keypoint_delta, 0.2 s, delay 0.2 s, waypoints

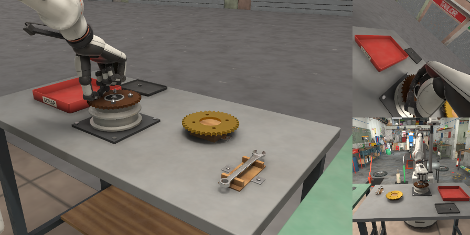R -219 327 913, 0 100 -1, 38 1 93, 0, tips 24 51 154, 26 80 156, 9 62 96, -14 58 86, -30 57 77. Base. Camera 409, -1 39 92, 100 1 0

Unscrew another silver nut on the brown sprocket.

R501502500507501500489500503t501503499i500497499m500500500r500500500l501499500 B500500500
